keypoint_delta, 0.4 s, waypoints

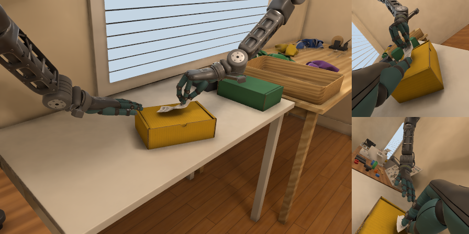R 45 401 907, -48 86 -15, -82 -51 -27, 0, tips 12 44 124, 22 48 125, 4 53 124, -12 48 121. L -166 459 797, 23 96 18, -71 29 -64, 29, tips 55 -104 74, 27 -143 97, 4 -153 102, -18 -145 97. Base. Camera 1271, 2 46 89, 100 -4 0

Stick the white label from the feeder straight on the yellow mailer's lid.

R511516504501501501501501501t505514495i498490496m500496498r500500500 L500500500503499502497501497t500500500i500500500m500500500r499500500
